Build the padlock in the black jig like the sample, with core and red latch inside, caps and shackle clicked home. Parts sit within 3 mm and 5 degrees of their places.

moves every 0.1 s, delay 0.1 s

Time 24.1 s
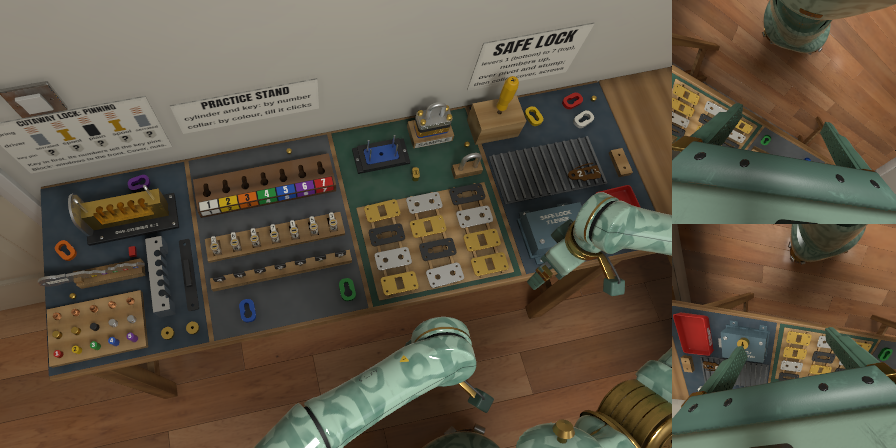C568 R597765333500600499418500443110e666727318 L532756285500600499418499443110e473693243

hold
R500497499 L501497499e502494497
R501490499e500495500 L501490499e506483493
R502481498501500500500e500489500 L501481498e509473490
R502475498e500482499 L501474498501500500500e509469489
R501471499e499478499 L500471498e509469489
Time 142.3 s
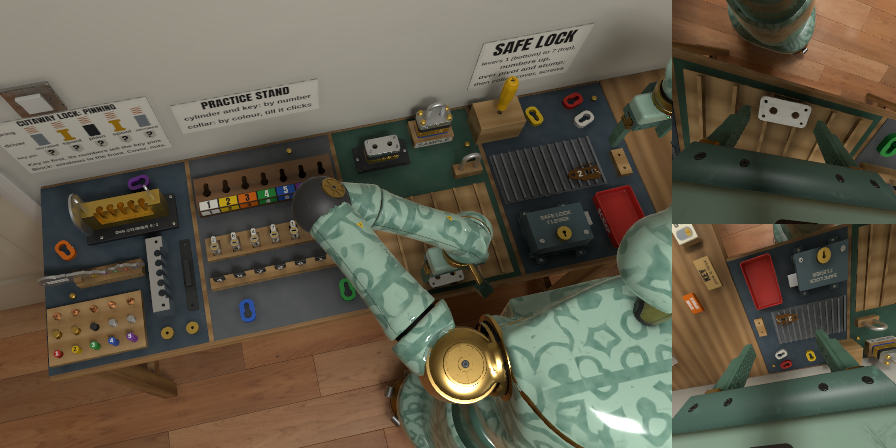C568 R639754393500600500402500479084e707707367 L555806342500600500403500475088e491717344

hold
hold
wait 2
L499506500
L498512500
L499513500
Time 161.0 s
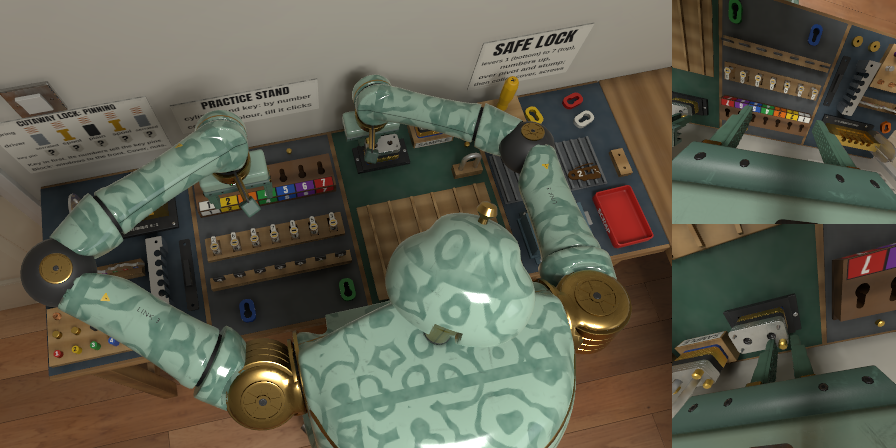C568 R513797416497599514402500480020e581734378 L455754363500600500402500479084e405691310

R500499500
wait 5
R500494499499500500500
R500489500497500500500
R500490500492500498500
R501495499488500497500
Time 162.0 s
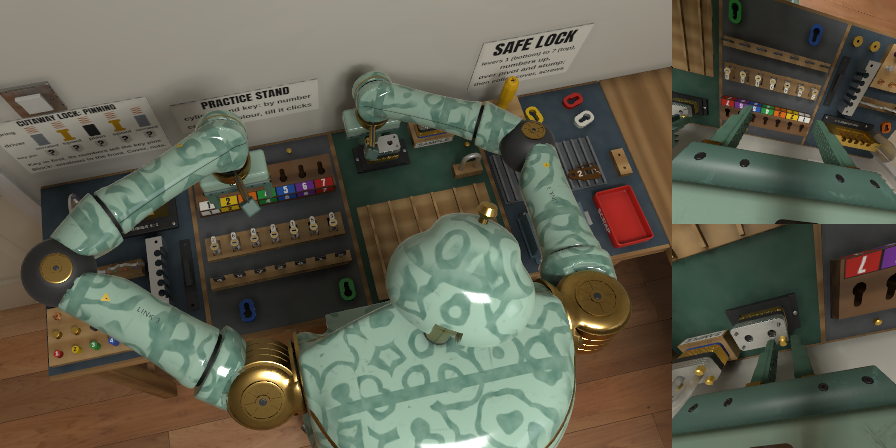C568 R513794416498599511402500480020e579733378 L455754363500600500402500479084e405691310

R500498499491500498500
hold
hold
R501499499500500500480
hold
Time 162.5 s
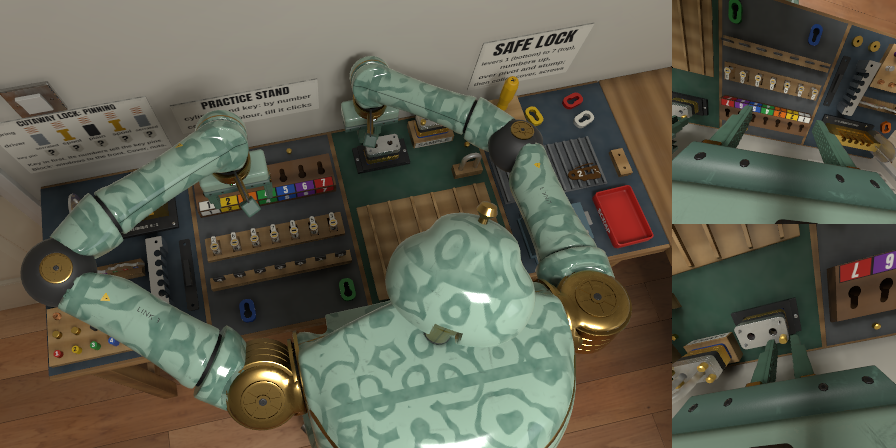C568 R513794416500600500402500480020e575732378 L455754363500600500402500479084e405691311

R500500500
hold
hold
R500503499
R500506499
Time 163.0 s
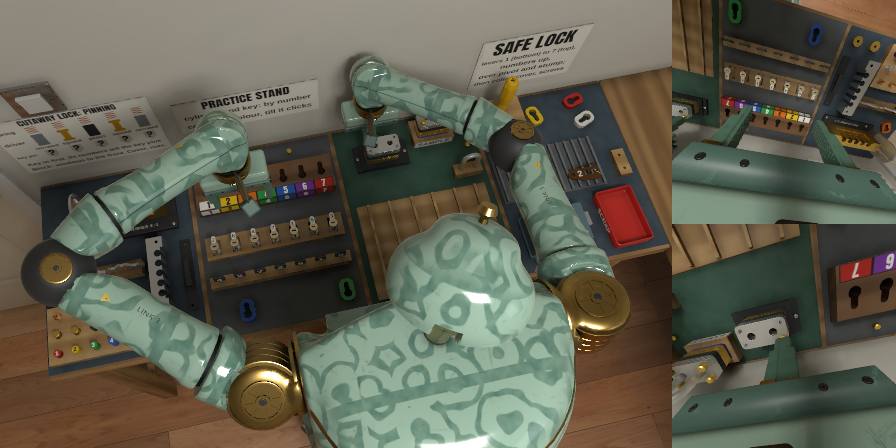C568 R513794416500600500402500480000e575733378 L455754363500600500402500479084e405691310

R500505500
hold
hold
hold
R501505499
R501509499
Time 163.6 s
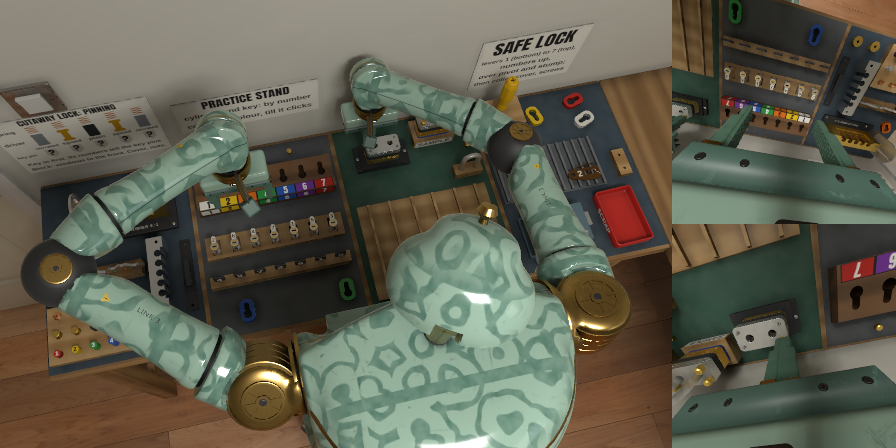C568 R513795416500600501402500480000e575733378 L455754363500600500402500479084e405691310

R501513499
R501516499
R501516500
hold
hold
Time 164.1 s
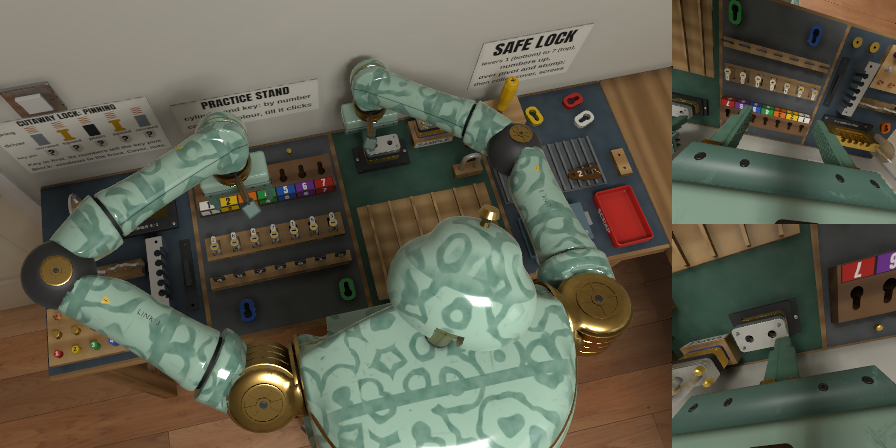C568 R513795416500600501402500480000e575734377 L455754363500600500402500479084e405691311

R501505500 L486506498
R503495499 L471512493500501500500
R510484495 L459516489
R520473490 L454518485500501500500
R531471485 L452519483500501501500
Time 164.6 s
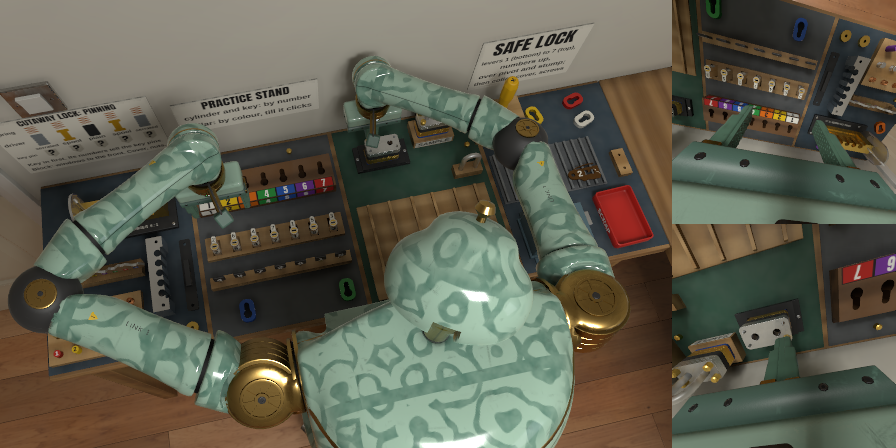C568 R516791415500600500402500480000e578732378 L441760360501600500402501480084e400697303

R538474483 L452520484500502501460
R541475482 L451521485500502501460
R542474480499500500500 L450520484500501501460
R542474479 L450520484500501501481
R542474480 L450520484
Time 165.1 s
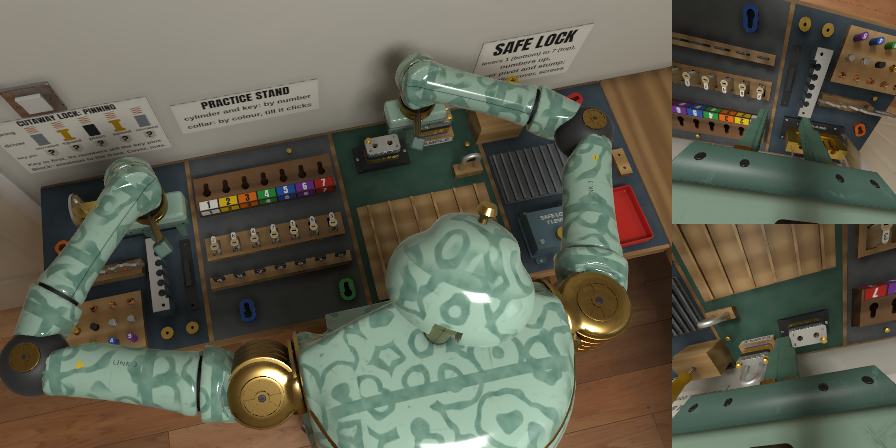C568 R538776404500600501402500480000e607722378 L413772351500600500401501483024e392713281

R542474481 L450520485500501501500
R542475481 L450520485500501501500
R542475480 L450520485500502501500
R541474480 L450520484
R540475481 L450520485500501501500
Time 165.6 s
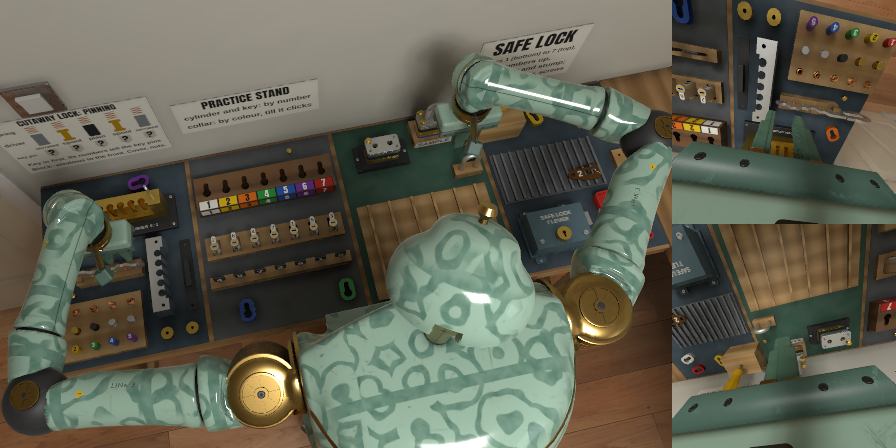C568 R560762395500600501402500480000e629713369 L386783342500600500401500486025e392719270

R538477482 L450520485500501500500
R531481486 L450520485501501501500
R522486489499500500500 L451522486501502501500
R512493494 L457529488
L466536491
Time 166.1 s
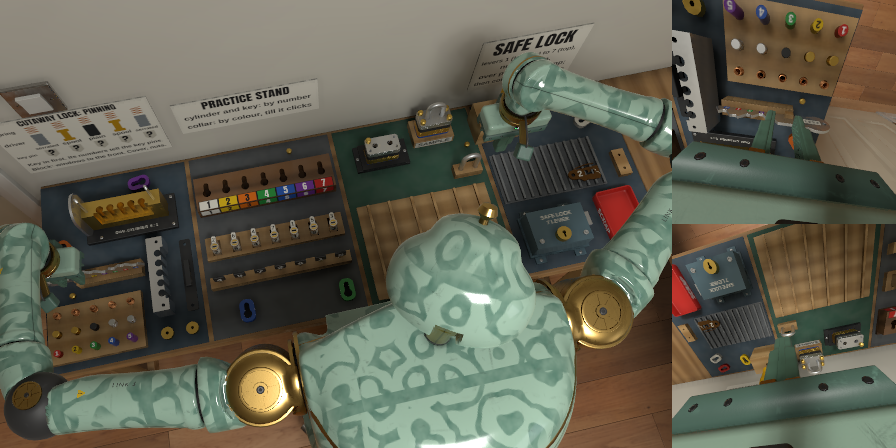C568 R574754388499600501402500480000e641709359 L361795334501600500401501488025e392720272

R501500500 L479535495
L490528499
L497516501
hold
L500500500500500501500
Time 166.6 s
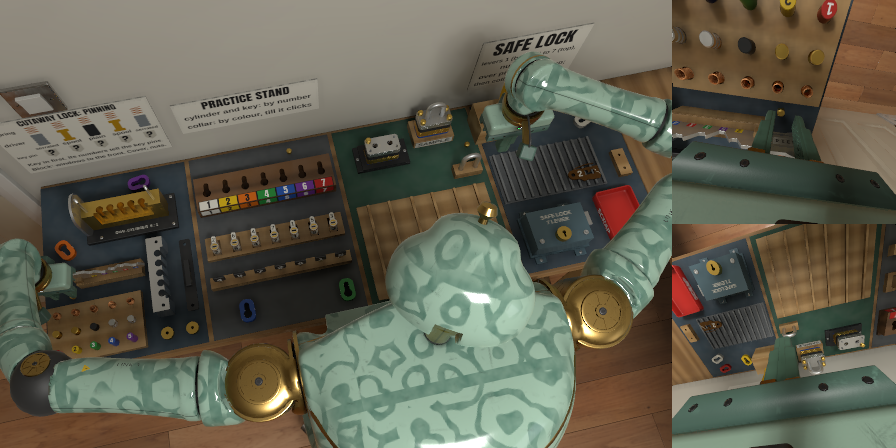C568 R574754388500600500402500480000e641709359 L356807333501600500401501488025e392722278

hold
hold
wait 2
L503507501
L504513502
L503515501
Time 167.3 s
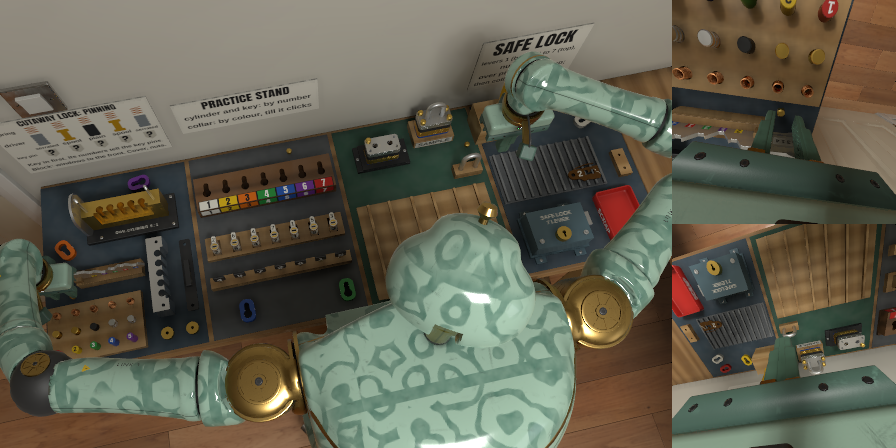C568 R574754388500600500402500480000e641709359 L356809333500600500401500489025e392722280

L501512500
hold
L500501500
hold
L501500499500500500475
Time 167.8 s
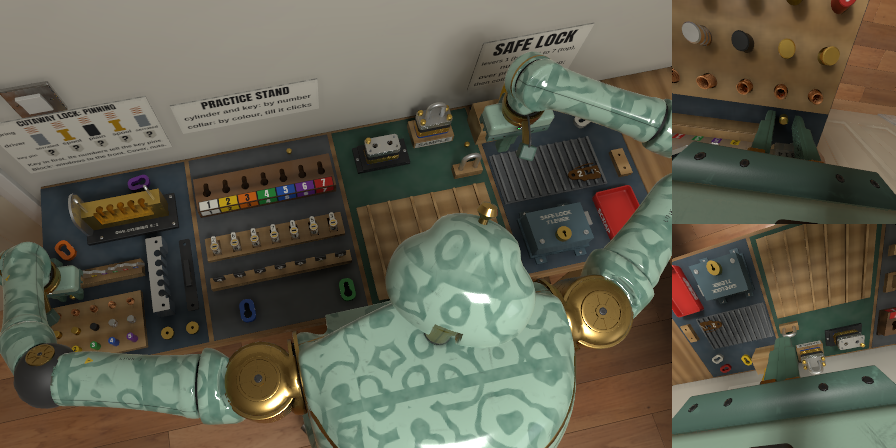C568 R574754388500600500402500480000e641709359 L357814334500600500401500488025e392723281

hold
hold
L500499500
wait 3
L500484500
L500467500
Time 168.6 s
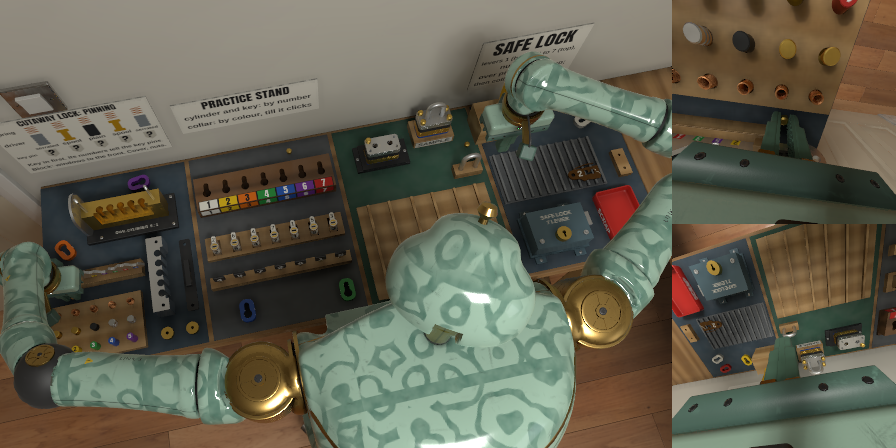C568 R574754388500600500402500480000e641709359 L357813334500600500401500489011e392722280

L501454499
L505449501
L517455509
L531467518
L541481526500499500500
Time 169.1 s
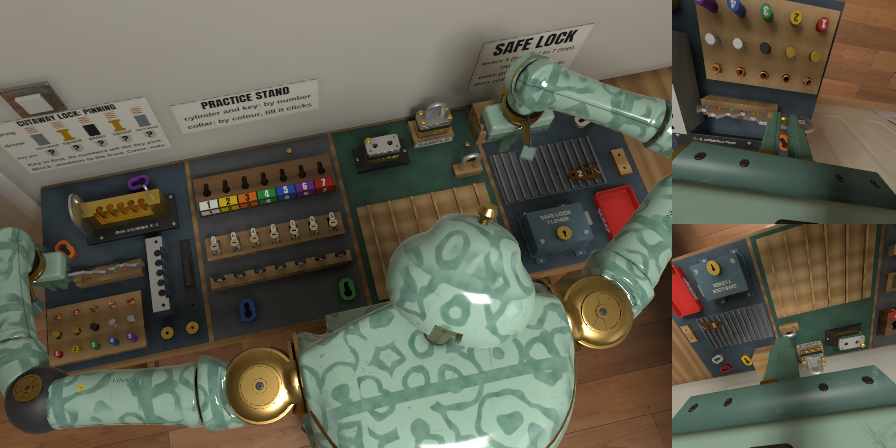C568 R574754388500600500402500480000e641709359 L361790336499600500401500488011e392720272

L546493529
L549499530500499499500
L549499529
L549499529500499499500e500492526
L548499529500499499500
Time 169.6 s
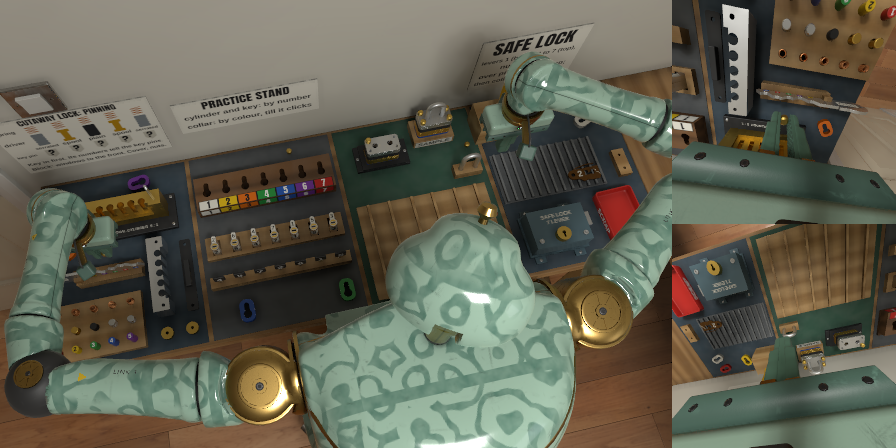C568 R574754388500600500402500480000e641709360 L386787352499600500401499486011e392717282

L547498530500499499500
L548499529500499499500
L549499530
L548499529501499500500
L548498529
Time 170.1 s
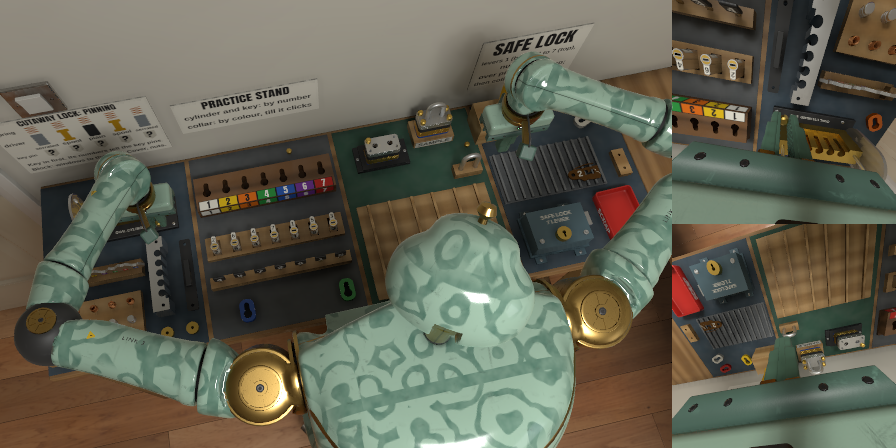C568 R574754388500600500402500480000e641709360 L412787368500600500401500485011e396714301

L548498529500499499500
L547499529500498499500
L547499529
L548498529e527494541
L547498529500499500500e530494539
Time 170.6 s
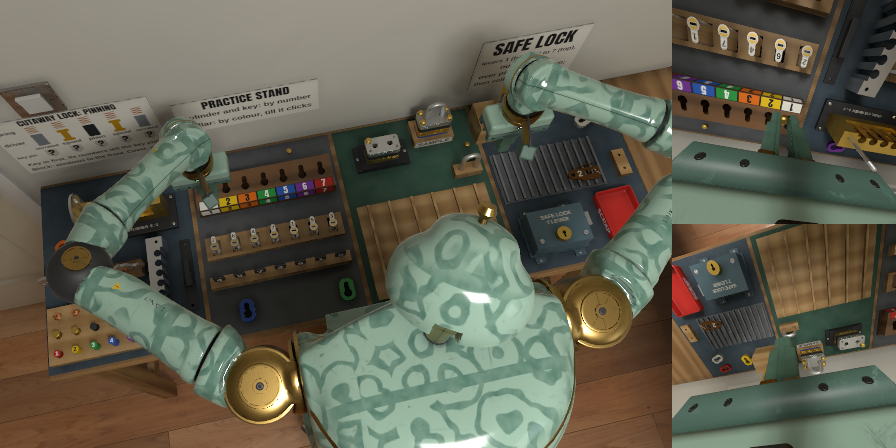C568 R574754388500600500402500480000e641709360 L437786383500600500402500482011e407711323

L547498529e532496536
L545499527501499500500
L535499521501499500500
L525499515
L512499508
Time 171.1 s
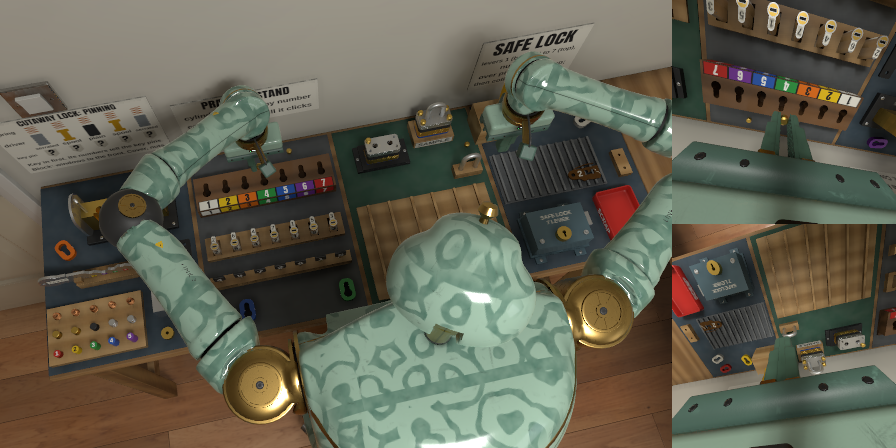C568 R574754388500600500402500480000e641709360 L460786397499600500402499480011e423710339

hold
L500499499
hold
hold
B500495500
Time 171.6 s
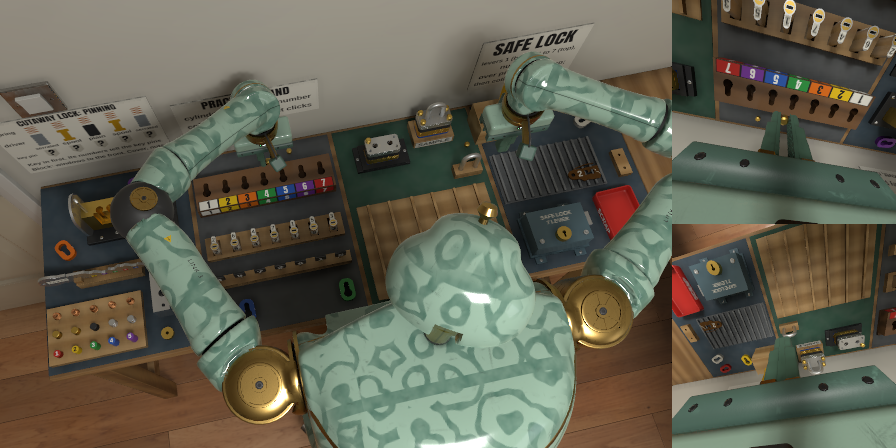C568 R574754388500600500402500480000e641709359 L462786398500600500402500480011e424710339

B500487500
B499478500
B499470500
B499462500
B498456500
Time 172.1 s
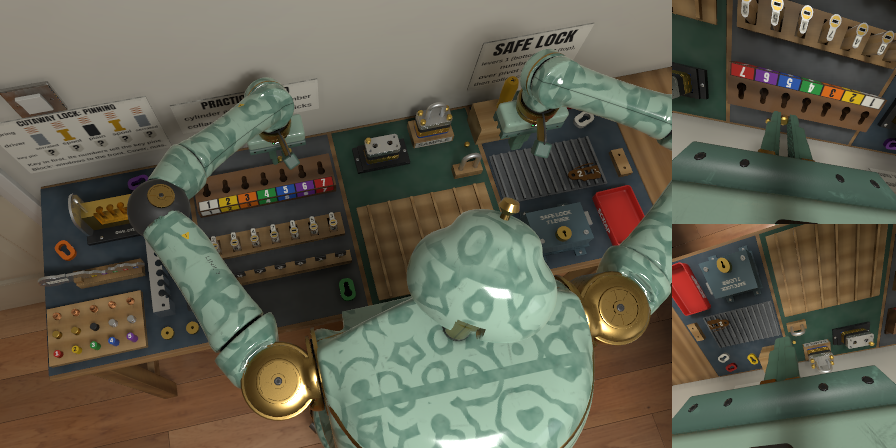C568 R585754390500600500402500480000e653709362 L472786400500600500402500480011e436710342

L501500500 B498451500
B498447500
B498445500
B498444500
B498444500
